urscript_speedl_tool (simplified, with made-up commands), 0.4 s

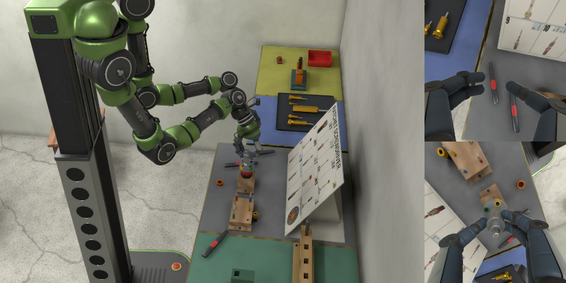R 112 1208 1442, -2 100 1, -84 -2 54, 21, tips 0 -20 145, 12 18 147, -12 18 147. L 168 1239 1635, 57 82 -2, -4 0 -100, 32, tips 0 25 130, 12 -24 131, -12 -24 131. Base. Camera 2223, -1 62 78, 100 2 0

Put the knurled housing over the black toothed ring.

right: speedl(in_tool([-0.001, 0.001, 0.012, 0.01, 0.00, 0.00]), a=5)
right: rq_move(242)
right: set_thumb([0.000, 0.000, 0.000])
right: set_index([0.000, 0.000, 0.000])
right: set_middle([0.000, 0.000, 0.000])
left: speedl(in_tool([0.000, 0.000, 0.000, 0.00, 0.00, 0.00]), a=5)
left: rq_move(190)
left: set_thumb([0.000, 0.000, 0.000])
left: set_index([0.000, 0.000, 0.000])
left: set_middle([0.000, 0.000, 0.000])
set_base([0.000, 0.000, 0.000])
